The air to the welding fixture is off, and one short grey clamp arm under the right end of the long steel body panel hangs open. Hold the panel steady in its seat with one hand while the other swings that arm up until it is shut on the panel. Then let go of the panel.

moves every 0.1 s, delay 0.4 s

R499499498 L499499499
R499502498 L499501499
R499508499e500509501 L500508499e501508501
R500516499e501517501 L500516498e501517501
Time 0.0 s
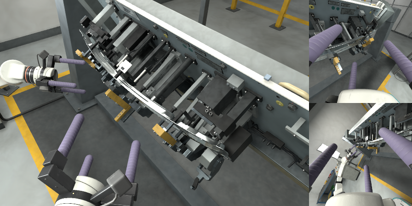C543 R476592322509507599600501491116e489626171 L436635423599507492496463407116e285658394

R500522499e500522500 L500522499e500521500
R500526499e500523499 L499525499e500522499
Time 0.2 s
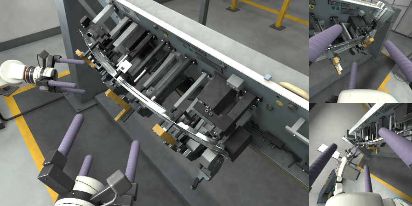C543 R476592322509507599600501491116e489627171 L436635423599507492496463407116e285659394

R499521498e500521499 L499521498e500520500
R499518498e500519500 L499517498e501518501
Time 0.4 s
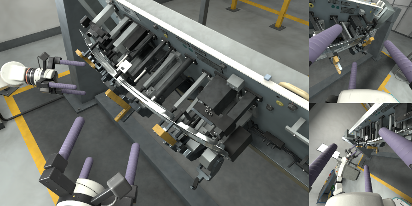C543 R476597323509507599600501491116e489630171 L436640423599507493496463407116e285662394

R499518498e500519501 L499518499e501519501
R500517499e501519501 L500517499e501519501
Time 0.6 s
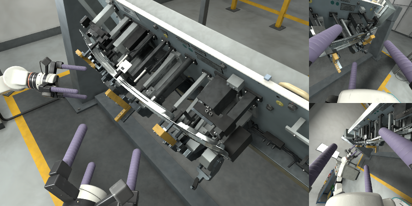C543 R476602323509507599600501491116e489636171 L436645423599507492496463407116e284667394

R500512499e501516502 L500512499e502517502
R499506499e501509502
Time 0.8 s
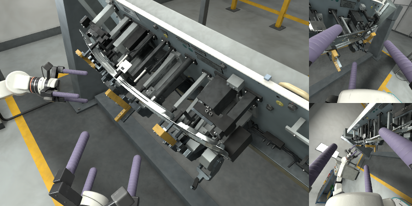C543 R476607322509507599600501491116e489640171 L436650423599507492496463407116e284672394

hold
hold
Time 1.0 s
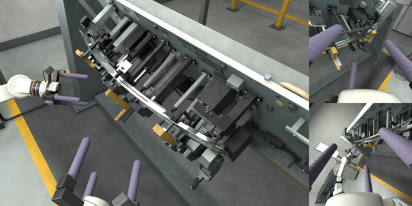C543 R476610322509507599600501491116e489644171 L436653423599507492496463407116e285676394

hold
hold
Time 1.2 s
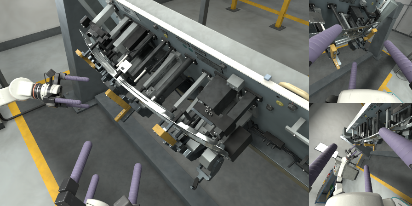C543 R476612323509507599600501491116e489647172 L436655423599507493496463407116e285679394

R507509503498500500493 L503500498500501501492
R515520508496500499481 L507499498501501502476
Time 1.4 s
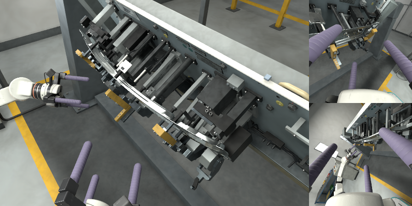C543 R476611323509507599600501491116e489646172 L436654423599507492496463407116e285679395

R523531513493500499500 L511498498501502504500
R528538516491500499480 L513498498501502505464
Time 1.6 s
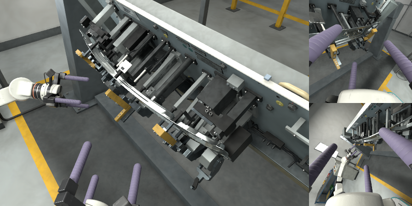C543 R476611322509507599600501491116e489646172 L436654423599507492496463407116e285679395

R530541516491500499500 L514498498501502505500
R530541515491501499488 L514498497501503504485
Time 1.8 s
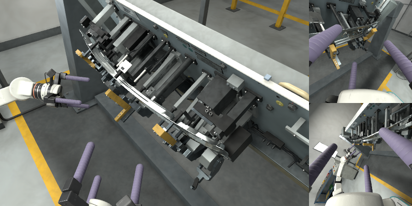C543 R479616324509510599600500491104e490647172 L437654423599508492495464407113e286677396

R528542514491501499500 L514497496502503504500
R528542513491500499488 L513497497502502505485
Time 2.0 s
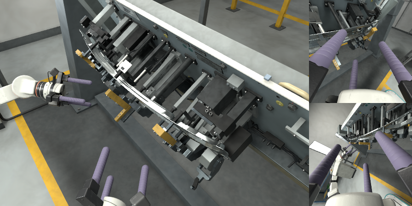C543 R485624328509517598600499491084e492647174 L440654423599512490495464407076e288674398

R529543512491500499500 L513497497501502505500
R528544511491501499488 L514497498501502504500
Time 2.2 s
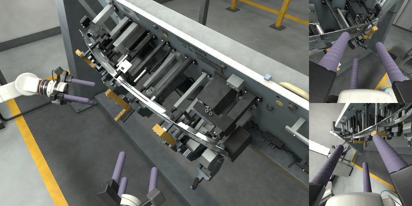C543 R492634332510524597600498491071e493646176 L444654422598516488494465407061e291671401

R527543511491501499500 L514497497501503504500
R527543511491501499488 L513497497501503505500
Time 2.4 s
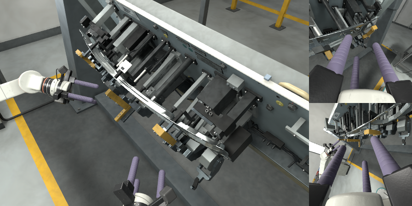C543 R499643335510530595600497491059e495646179 L447654422597520486494466406046e294667403

R527544511490500499500 L513497497502502505500
R527544510491500499488 L513497498502502505500
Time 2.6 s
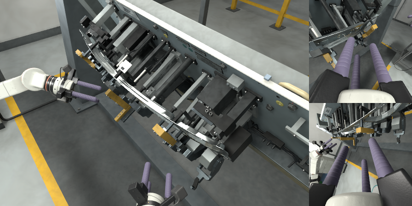C543 R505653338510536593600496491047e497646182 L450653422596523485493466406046e297664406

R526544510493501499500 L513497497501503505500
R526544509495501500488 L513497497501503504500
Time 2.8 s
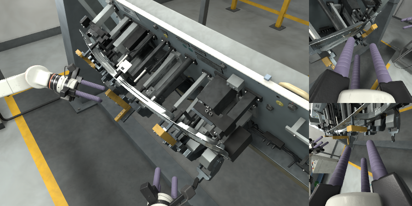C543 R511663341510543590599494491034e500645186 L453653421595527482492466406046e301660408

R526543510 L514497497501502504500
R526543510500500500491 L514497497501502505500
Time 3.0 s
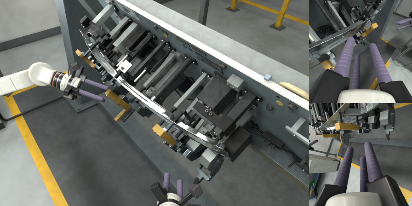C543 R519675344510550586599493492022e502645190 L457652421593531481491468406046e304657409

R525543510 L513497498502503505500
R525543510500501499500 L513497497502503505500
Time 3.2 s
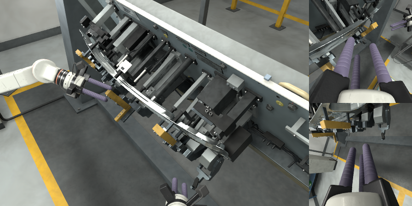C543 R525685346510553584599493492010e504645194 L460652421592534479490468406046e308654411

R524543510 L513498497501502504500
R524543511 L513498498501502504500
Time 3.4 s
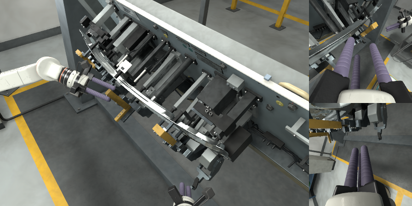C543 R529693348510553584599493492009e506648198 L463652420590537478490468406046e312650412

R524543511 L513498498501502505500
R523544511 L514497498502503505500
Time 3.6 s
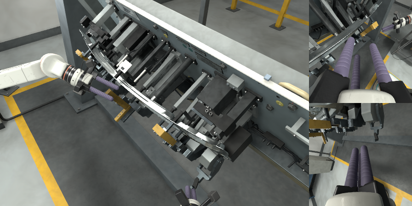C543 R535702351510553584599493492008e509651202 L466651420588541476489469406046e316647413

R523544512 L513498498502503504500
R522544513 L513499498501502504500
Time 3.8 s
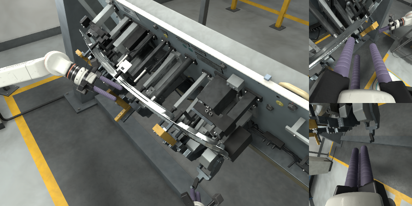C543 R542715354511554584599493492008e511654207 L469651420586545475488469406046e320644414

R521544514 L513499498501502505500
R520543515 L513499498501502505500
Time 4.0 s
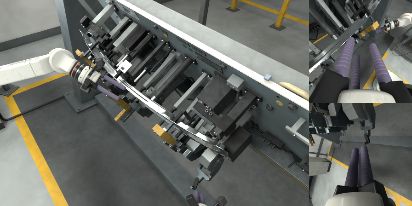C543 R547725356511554584599493492008e512660212 L473651419583548473487470405046e324641414

R518543518 L513500498501503505500
R516541520 L513500499501503504500
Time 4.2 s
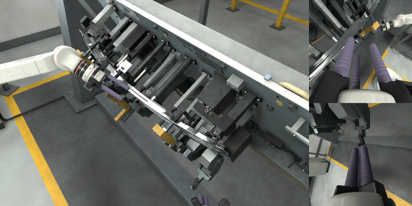C543 R551733359510554584599493492008e514668217 L475651419582550473487470405046e329638415

R509532519 L510500499501502503500
R504519515 L506500499501501502500
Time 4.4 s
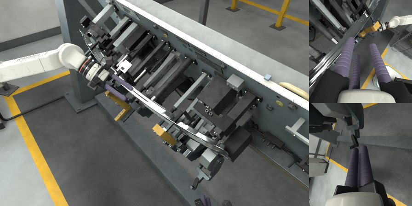C543 R555743362510554584599493492008e514677222 L478651419579554472486471405046e333635415

R500507508
R499499502 L499498499
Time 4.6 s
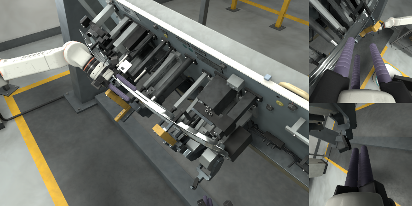C543 R559752367510553584599493492008e513686229 L481651419577557470485471406046e338633415

hold
hold
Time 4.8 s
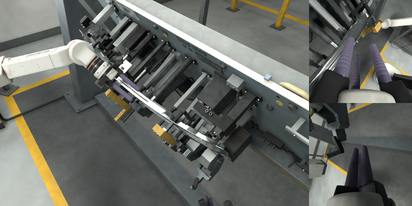C543 R560758370511553584599493492008e512691234 L483652419575559470484471406046e341632414

hold
hold
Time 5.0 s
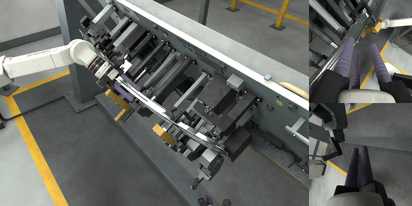C543 R560758371511553584599492492008e511691234 L483651419575559470484471406046e341632414

L499498498
R499497499
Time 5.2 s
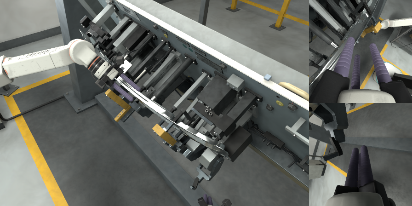C543 R560758371511553584599492492008e511691234 L483651419575559470485471405046e341632414

hold
hold
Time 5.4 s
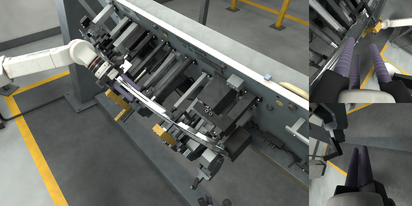C543 R560758371511553584599492492008e511691234 L483651419575559470485471405046e341632414

hold
hold
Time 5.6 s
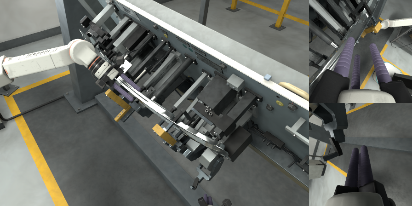C543 R560758371511553584599492492008e511691234 L483651419575559470485471405046e341632414

hold
hold
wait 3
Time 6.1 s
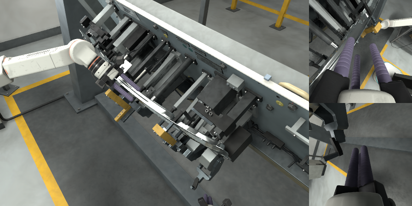C543 R560758371511553584599492492008e511691234 L483651419575559470485471405046e341632414

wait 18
R499501509502499500500 L504507503
R500503519504499500500 L509515506
R499507528506499500500 L512520508
R500506531507498499500 L511519508
R500506529507498499500 L507514505501499500500
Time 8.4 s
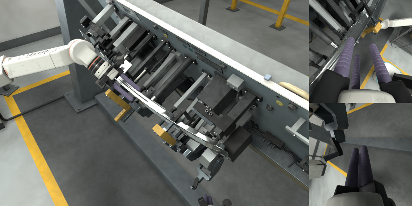C543 R560758374510552585599493493008e511692236 L484653420575559470485471405046e342632415

R500505526506499499500 L503509502501499500460
R499504522505500499500 L501503500501500500460
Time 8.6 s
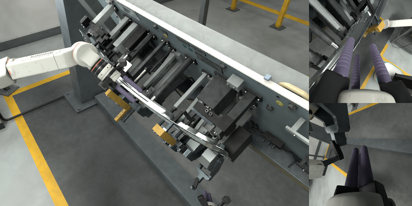C543 R560760381509548587600493494008e509698241 L487658422575559470484471406046e344634415

R499503519504500499500 L500500499500500500460
R500502514504499500500 L499499498500500500460
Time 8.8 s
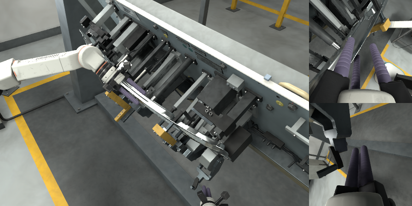C543 R561761386508544589600493495008e505704249 L489661423575559470485471405046e346635416

R499501509 L499499499500500500476
R499500503
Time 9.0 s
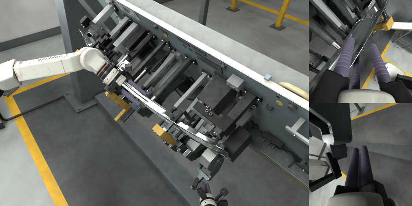C543 R561762391507541591600492495008e502707256 L489662424575559471485472405045e346635416

hold
hold
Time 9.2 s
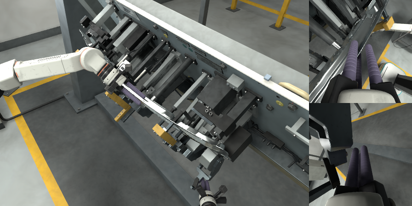C543 R561763395507538592600492496008e499709261 L489662423575559470485472405009e346635416

hold
hold
